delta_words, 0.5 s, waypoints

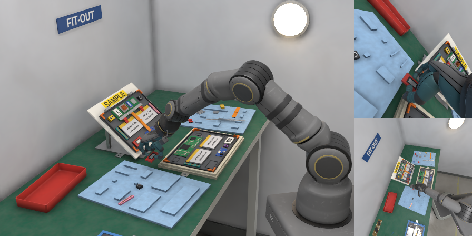R -102 720 1291, 5 100 7, -86 0 51, 10, tips 15 23 90, 15 55 91, 6 37 54. Base. Camera 764, -1 41 91, 100 3 0

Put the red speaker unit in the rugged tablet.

R right 144 near 4 tipnear 6 ccw 4 tipleft 3 close 10t500504498i501496498m500501499 B500500500
